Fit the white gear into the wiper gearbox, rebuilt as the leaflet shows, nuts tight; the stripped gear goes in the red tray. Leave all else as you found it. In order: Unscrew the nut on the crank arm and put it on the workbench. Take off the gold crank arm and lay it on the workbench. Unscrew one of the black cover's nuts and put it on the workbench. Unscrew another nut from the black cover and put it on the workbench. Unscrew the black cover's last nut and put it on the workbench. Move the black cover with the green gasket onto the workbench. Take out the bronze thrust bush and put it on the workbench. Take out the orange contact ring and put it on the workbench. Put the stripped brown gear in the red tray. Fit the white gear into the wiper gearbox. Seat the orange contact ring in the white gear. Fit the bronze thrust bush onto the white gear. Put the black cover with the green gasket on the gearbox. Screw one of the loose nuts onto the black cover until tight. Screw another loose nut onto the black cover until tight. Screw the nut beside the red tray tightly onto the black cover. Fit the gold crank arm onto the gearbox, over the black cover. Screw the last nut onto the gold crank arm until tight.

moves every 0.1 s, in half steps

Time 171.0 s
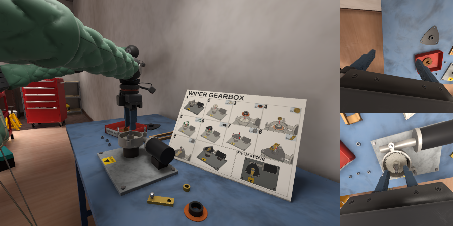C512 R465548397500600500559500420039e441483273 L433518541500600500546500411110e313485576

R504434495500502500500
R508428488e495476502
R521436471500504500500
R536450453498506499500
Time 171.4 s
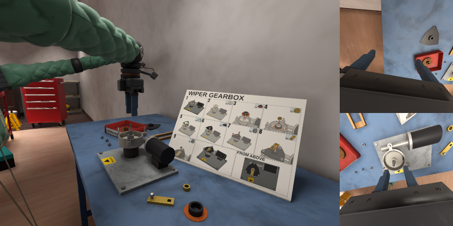C512 R467536395500600500559500419039e439479270 L433518541500600500546500411110e313485576

R549472439500506500500
R556490431500506500500e485516471
R563508425500506500500e483520469
R561520428499506497500e487526472
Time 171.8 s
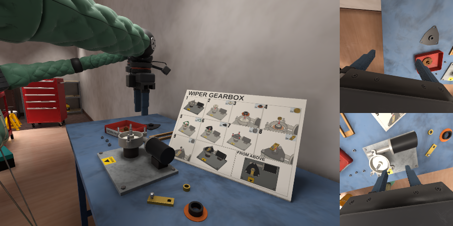C512 R480532379499600500554501416049e433483261 L433518541500600500546500411110e313485576

R559542428499506497500e489530477
R559560430498506499500
R560570426500506500500
R561574428500506500500
